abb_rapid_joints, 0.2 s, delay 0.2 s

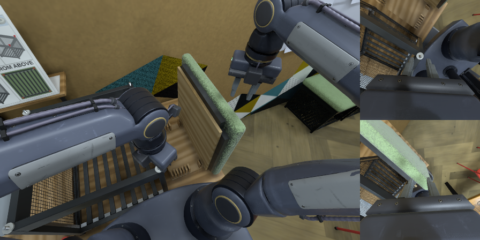R joints -17 -16 -14 102 -24 93 42, 289 -329 526, 3 0 -100, -64 -77 -2, 36. L joints -44 17 22 112 -15 72 11, 218 -34 437, 0 0 -100, -89 -46 0, 32. Torso joints 577. Base. Camera 38 -29 881, 53 -22 -82, -38 -92 0
T_ROB_R: MoveAbsJ [-17.0,-16.0,-13.7,101.9,-24.1,93.0,42.0], vmax, fine, tool0;
T_ROB_R: g_MoveTo 36.0;
T_ROB_L: MoveAbsJ [-43.5,16.6,22.3,111.5,-15.1,72.4,10.6], vmax, fine, tool0;
T_ROB_L: g_MoveTo 32.1;
Set_torso [577.2];
Set_base [0.0,0.0,0.0];

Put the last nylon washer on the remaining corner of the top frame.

T_ROB_L: MoveAbsJ [-43.7,15.6,22.7,108.7,-14.3,76.3,10.0], vmax, fine, tool0;
Set_base [0.0,0.2,0.0];
